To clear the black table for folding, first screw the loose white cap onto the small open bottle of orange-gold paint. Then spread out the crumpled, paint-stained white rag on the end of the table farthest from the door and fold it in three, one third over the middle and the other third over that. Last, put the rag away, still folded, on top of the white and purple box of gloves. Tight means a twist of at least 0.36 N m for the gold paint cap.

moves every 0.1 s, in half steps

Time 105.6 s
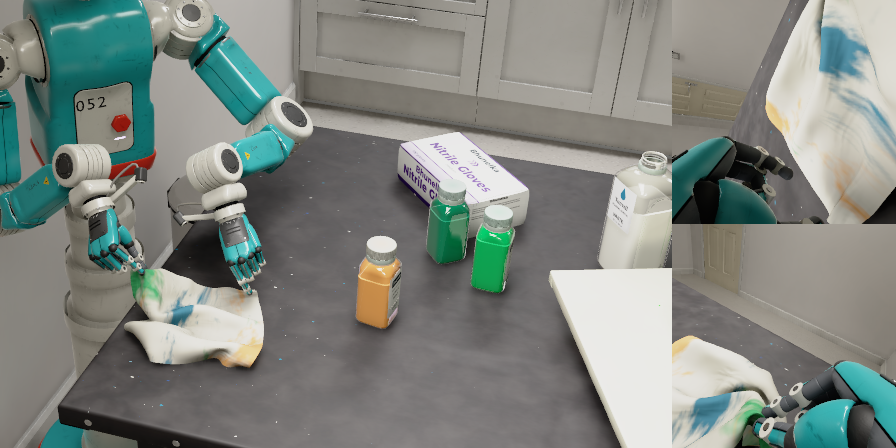C533 R442702532561579493488500401000t512524583i513534583m504529545r493527540l486527536e382705572 L477713542528596506479501598019t510489582i510449583m504471549r494474543l486474539e484686606

L499526510500496506500e500504508
L498524506499498502500e499502504
L499524504
L498518501
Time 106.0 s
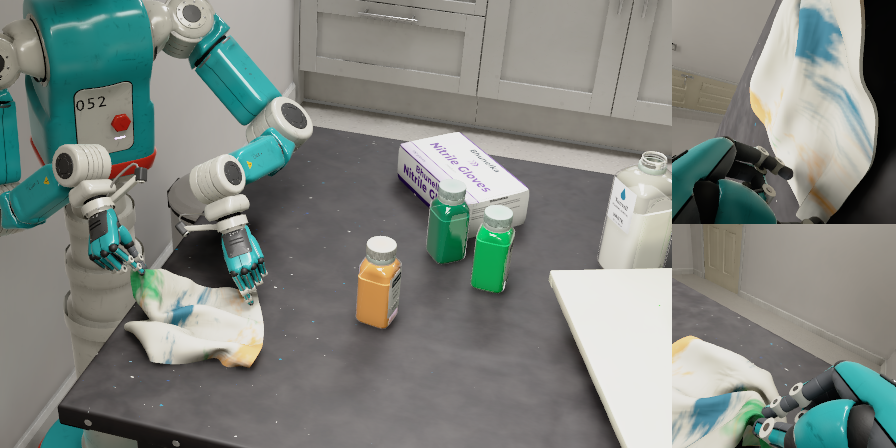C533 R442702532561579493488500401000t512524583i513534583m504529545r493527540l486527536e382705572 L477718543525597506476500597019t510489582i510449583m504471549r494474543l486474539e484687608

L498508501
hold
hold
Lt501494500i500505500
hold
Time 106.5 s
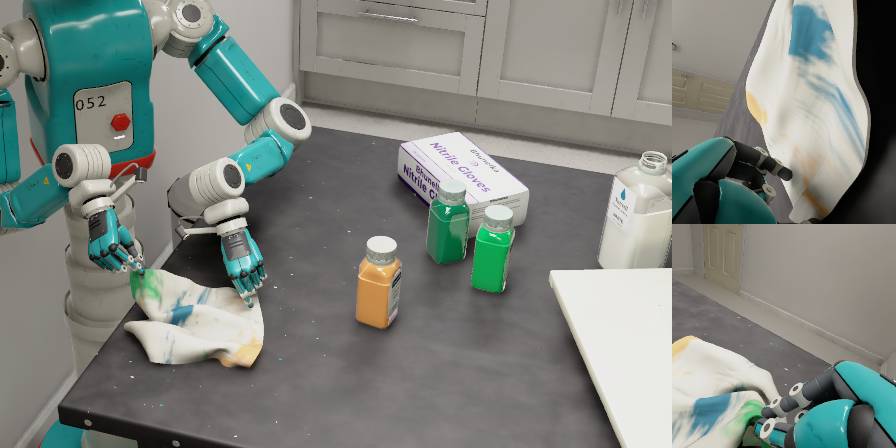C533 R442702532561579493488500401000t511524583i513533583m504529545r493527540l486527536e382704572 L477719543525597506477500597018t508489582i509450583m504472549r494474543l486474539e484687608

Li501506500
L499504502t502494500i501506500
Lt502494500i501507500
Lt502494500i501507500
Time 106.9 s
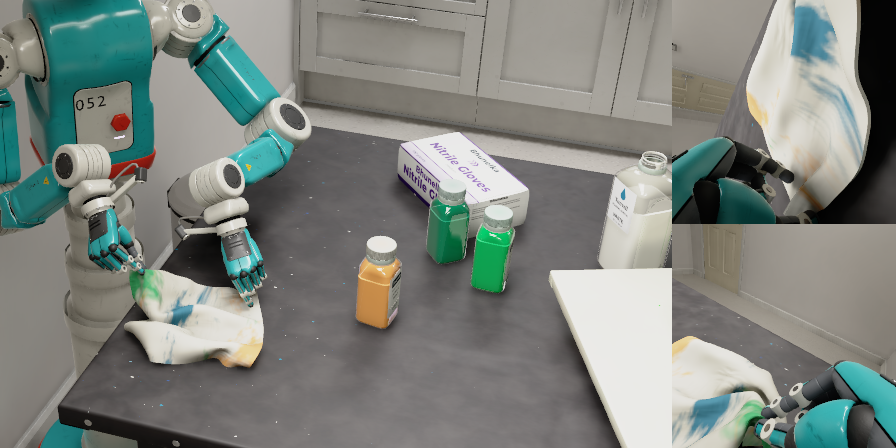C533 R442702532561579493488500401000t511525583i513533583m504529545r493527540l486527536e382705572 L477719543526597506477501597012t509484583i509452583m504472549r494474543l486474539e484687608

Lt501494500i501508500
Lt501493499i501509499
Lt501493499i502510499
Li502511499
